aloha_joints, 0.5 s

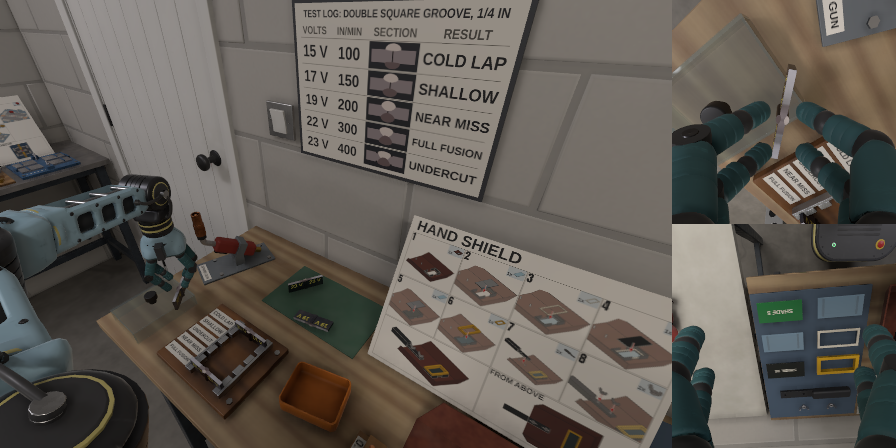R joints 45 126 -24 130 -54 93 109, 275 -385 1116, 0 0 -100, 0 100 0, 112, tips 19 -66 131, 19 66 131, -19 66 131, -19 -66 131. L joints 71 99 -85 69 -83 79 -62, 303 686 907, 0 0 -100, 85 -53 0, 18, tips 18 16 131, 19 -18 131, -19 -17 131, -19 17 131. Torso joints 689. Base. Head 40 33. Camera 119 58 1410, 64 54 -55, 64 -77 0
[1.246, 1.723, -1.480, 1.207, -1.441, 1.371, -1.086, 0.16, 0.018, 0.016, 0.131, 0.019, -0.018, 0.131, -0.019, -0.017, 0.131, -0.019, 0.017, 0.131, 0.789, 2.198, -0.421, 2.262, -0.947, 1.627, 1.908, 1.00, 0.019, -0.066, 0.131, 0.019, 0.066, 0.131, -0.019, 0.066, 0.131, -0.019, -0.066, 0.131, 0.689, 0.000, 0.000, 0.000, 0.697, 0.576]

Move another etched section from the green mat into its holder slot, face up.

[1.233, 1.719, -1.485, 1.200, -1.432, 1.358, -1.268, 0.18, 0.018, 0.017, 0.131, 0.019, -0.018, 0.131, -0.019, -0.018, 0.131, -0.019, 0.018, 0.131, 0.789, 2.197, -0.421, 2.262, -0.947, 1.627, 1.908, 1.00, 0.019, -0.066, 0.131, 0.019, 0.066, 0.131, -0.019, 0.066, 0.131, -0.019, -0.066, 0.131, 0.689, 0.000, 0.000, 0.000, 0.697, 0.576]
